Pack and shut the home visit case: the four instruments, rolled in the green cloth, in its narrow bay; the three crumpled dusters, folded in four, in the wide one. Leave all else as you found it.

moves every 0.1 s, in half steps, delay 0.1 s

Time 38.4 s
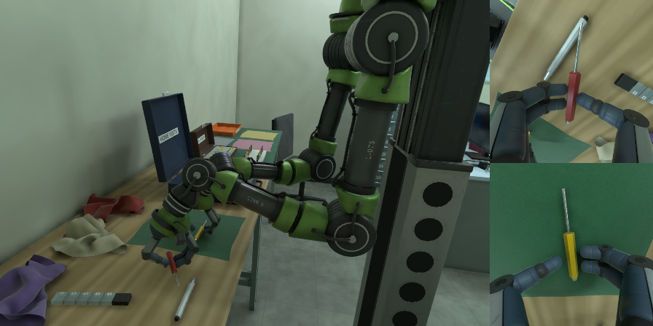C518 R469630468500600500599500484024t500479629i512520631m488520631e565580500 L462617406500600500408500460010t500515629i512487630m488487631e561582399

R512442524500504500500 L511500553500522500500
R517442534498508501500 L514500571500528500500
R524444549496510501500 L518500591501534502500
R528446562496512501500 L521502605501538502500
R533448569496512499500 L524502614501542502500
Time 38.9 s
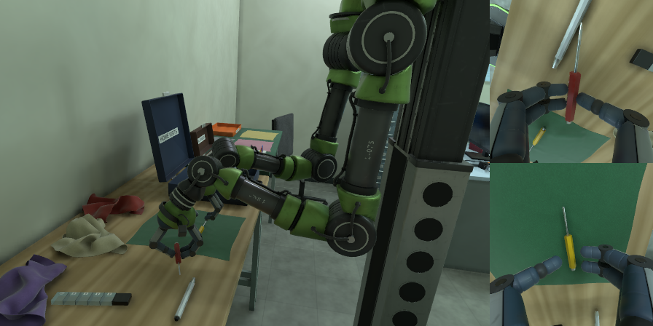C518 R472618474499600499598500480024t500479629i512520631m488520631e568581503 L464618419500600500403500477010t500515629i512487630m488487631e562582399

R534448573496514499500 L523504619502542499500
R537452576496514501500 L523504619502540499500
R538454580496516501500 L523508619502534499500
R540462588496518501500 L523510619502528499500
R542466592496518501500 L523512619502520499500
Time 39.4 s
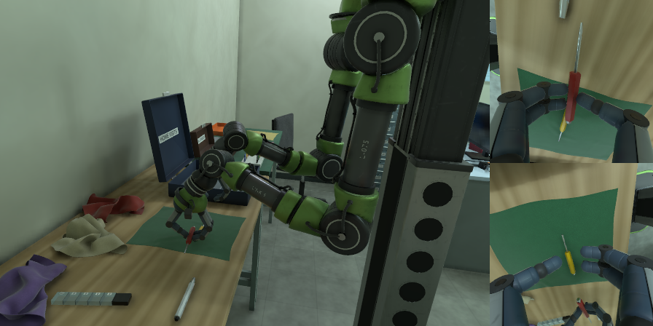C518 R478609487498600495596500471024t500479629i512520631m488520631e574582506 L468619441500600500400500502010t500515629i512487630m488487631e560582400

R544472597494520502500 L522516617502516499500
R545474601496520501500 L522518617500512500500
R544476599496520501500 L521520613500510500500
R543480595496520501500 L521520605500508500500
R536482579498516501500 L518522589502506499500
